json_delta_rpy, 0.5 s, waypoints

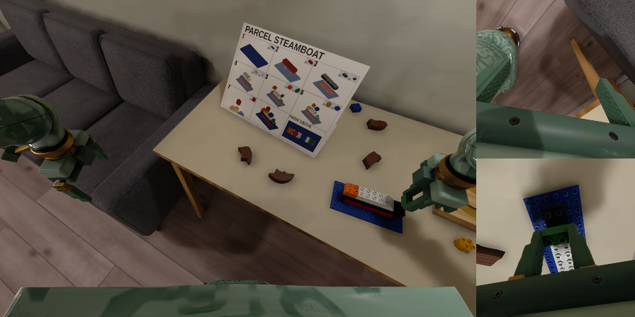R 336 -430 97, -1 0 -100, -92 39 1, 30. L 396 374 112, 1 1 -100, 100 1 1, 110. Base. Head 0 56. Camera 138 0 579, 56 0 -83, 0 -100 0

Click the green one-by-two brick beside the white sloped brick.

{"right": {"position": {"x": 0.1, "y": -0.6, "z": -9.1}, "rotation": {"roll": -0.2, "pitch": -0.6, "yaw": 0.6}, "grip": 0.00}, "left": {"position": {"x": 0.2, "y": 0.3, "z": -0.2}}, "base": {"forward": 0.0, "left": 0.1, "turn_left": 0.0}}
